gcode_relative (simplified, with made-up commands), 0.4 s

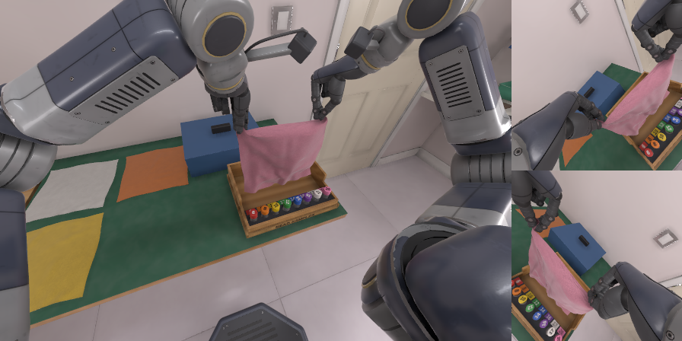R 451 -300 324, 1 0 -100, 95 30 1, 0, tips 18 39 123, 23 46 124, 6 42 123, -10 43 56, -22 42 51. L 445 -100 326, 0 -1 -100, -97 26 0, 0, tips 13 -49 124, 24 -57 126, 6 -58 124, -10 -43 56, -22 -42 51. Base. Camera 110 -27 553, 66 -21 -72, -31 -95 0

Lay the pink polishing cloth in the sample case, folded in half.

T1 G91 G1 X-5.8 Y-21.7 Z-43.4
T2 G91 G1 X-5.9 Y-21.7 Z-43.7
